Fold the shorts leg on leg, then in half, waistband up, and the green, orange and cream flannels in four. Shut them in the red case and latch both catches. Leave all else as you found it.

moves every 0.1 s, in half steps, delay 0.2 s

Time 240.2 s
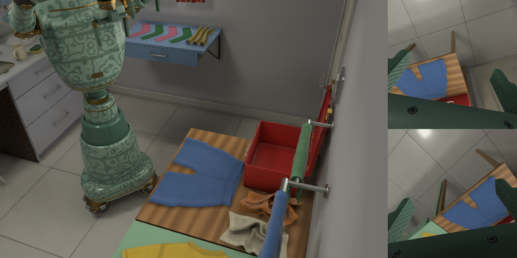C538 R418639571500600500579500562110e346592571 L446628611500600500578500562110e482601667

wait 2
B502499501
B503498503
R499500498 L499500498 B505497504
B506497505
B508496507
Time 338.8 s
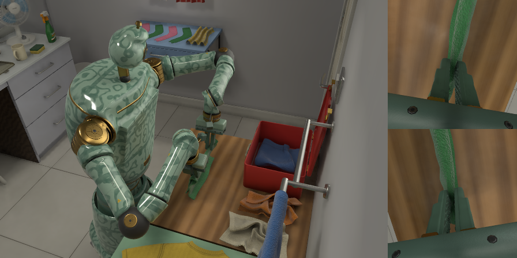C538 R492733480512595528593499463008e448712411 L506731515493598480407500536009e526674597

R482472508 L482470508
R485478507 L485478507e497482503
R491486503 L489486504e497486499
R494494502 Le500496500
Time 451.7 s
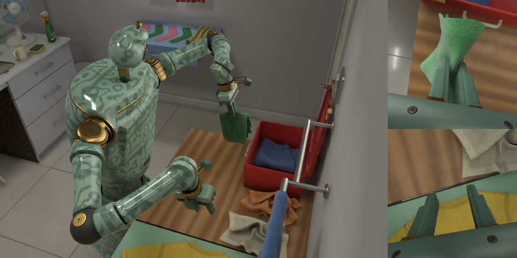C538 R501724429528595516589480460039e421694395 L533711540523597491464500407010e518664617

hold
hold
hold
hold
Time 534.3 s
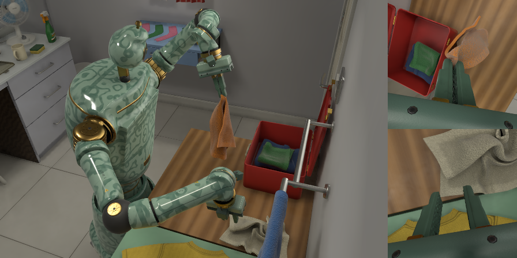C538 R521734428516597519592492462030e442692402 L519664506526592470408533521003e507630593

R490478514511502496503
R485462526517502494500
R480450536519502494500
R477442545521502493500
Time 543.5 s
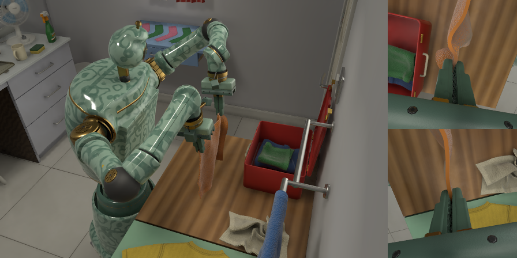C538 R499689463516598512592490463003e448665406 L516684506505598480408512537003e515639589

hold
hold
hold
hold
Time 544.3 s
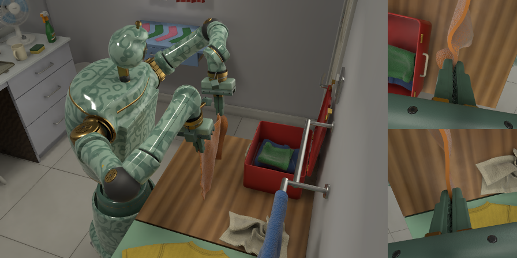C538 R499689463516598512592490463003e448665406 L516684506505598480408512537003e515639589

hold
hold
hold
hold
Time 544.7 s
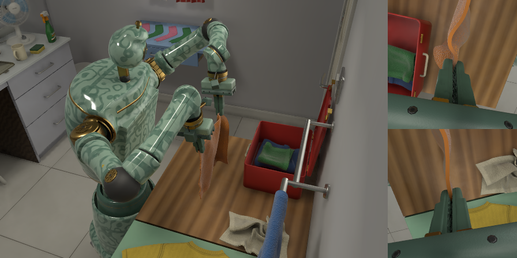C538 R499689463516598512592490463003e448665406 L516684506505598480408512537003e515639589

hold
hold
hold
hold
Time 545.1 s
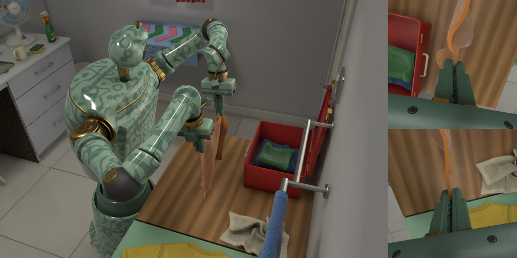C538 R499689463516598512592490463003e448665406 L516684506505598480408512537003e515639589

hold
hold
hold
hold
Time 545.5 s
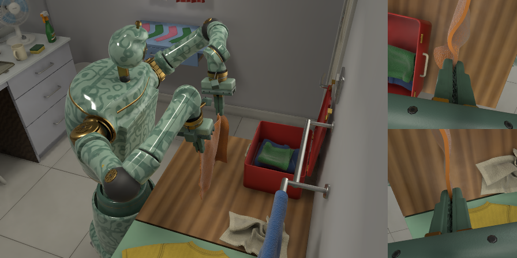C538 R499689463516598512592490463003e448665406 L516684506505598480408512537003e515639589

hold
hold
hold
hold
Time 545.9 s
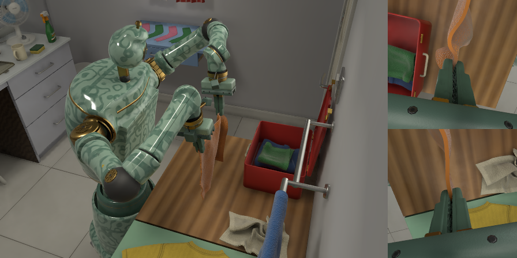C538 R499689463516598512592490463003e448665406 L516684506505598480408512537003e515639589

hold
hold
hold
hold
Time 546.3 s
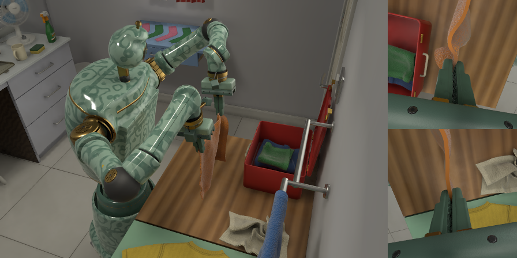C538 R499689463516598512592490463003e448665406 L516684506505598480408512537003e515639589

hold
hold
hold
hold
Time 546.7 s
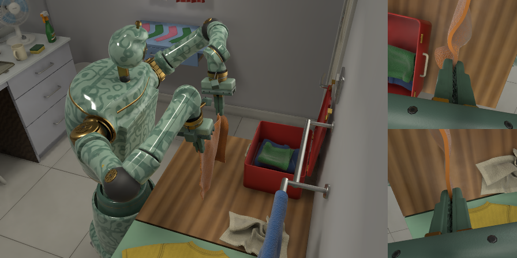C538 R499689463516598512592490463003e448665406 L516684506505598480408512537003e515639589

hold
hold
hold
hold
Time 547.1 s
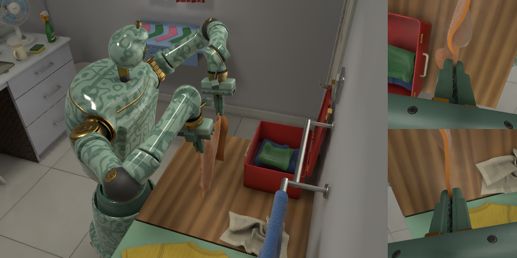C538 R499689463516598512592490463003e448665406 L516684506505598480408512537003e515639589

hold
hold
R497498499 L499498504
R496498495 L500498506
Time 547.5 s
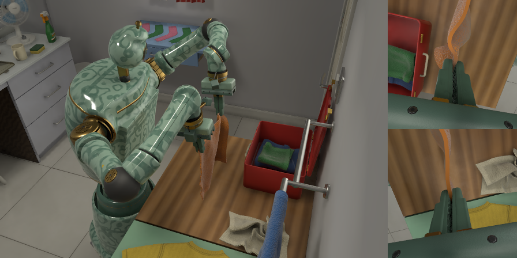C538 R499689463516598512592490463003e448665406 L516684506505598480408512537003e515639589

R496500495 L502498506501500502500
R496500495 L502500506
hold
R499498498 L499498503
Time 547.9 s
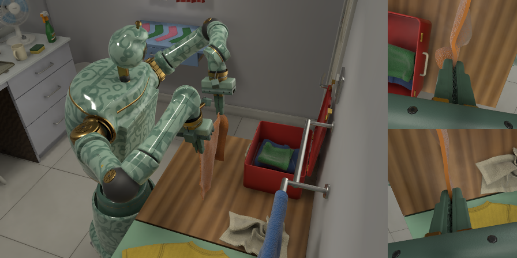C538 R499689462516598512592489463003e447666405 L517684507505598480408512537003e515639590

L499498503
hold
hold
hold
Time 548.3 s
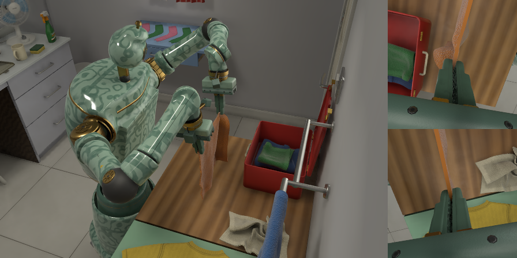C538 R499689461516598512592490463003e446666405 L517684508504598480408512537003e515639591

hold
hold
hold
hold
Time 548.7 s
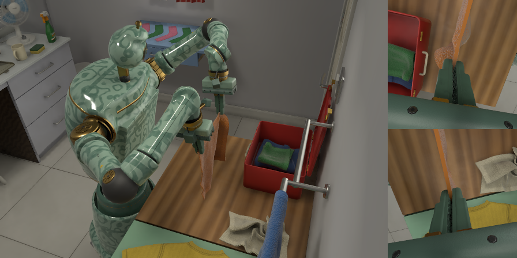C538 R499689461516598512592490463003e446666405 L517684508504598480408512537003e515639591

hold
hold
hold
hold
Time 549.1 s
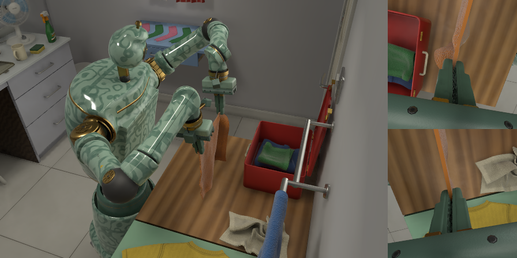C538 R499689461516598512592490463003e446666405 L517684508504598480408512537003e515639591

hold
hold
hold
hold
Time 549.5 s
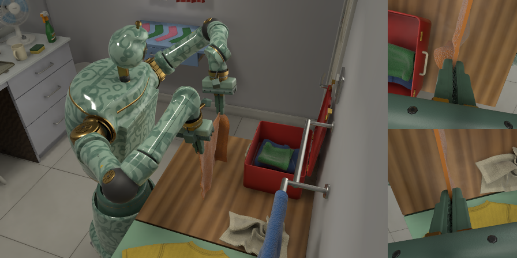C538 R499689461516598512592490463003e446666405 L517684508504598480408512537003e515639591

hold
hold
hold
hold
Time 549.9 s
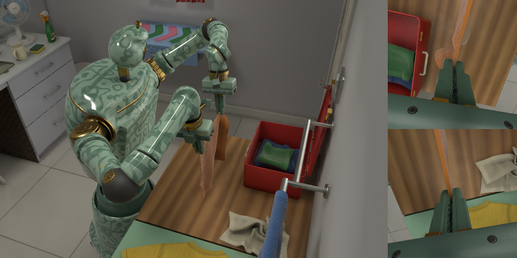C538 R499689461516598512592490463003e446666405 L517684508504598480408512537003e515639591

hold
hold
hold
hold
